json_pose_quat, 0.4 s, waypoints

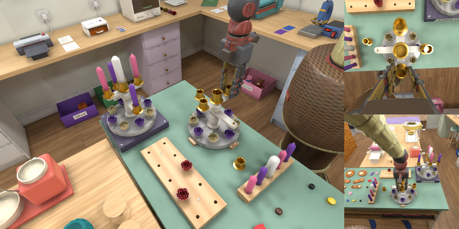R 462 200 184, 0 1 -100, 78 -63 0, 39. Camera 468 812 639, 25 -67 -70, -96 -28 -7
{"arm": {"position": [0.462, 0.200, 0.184], "rotation": [0.002, -0.902, -0.432, -0.003], "gripper": 0.039}}

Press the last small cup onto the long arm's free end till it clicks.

{"arm": {"position": [0.461, 0.200, 0.200], "gripper": 0.054}}
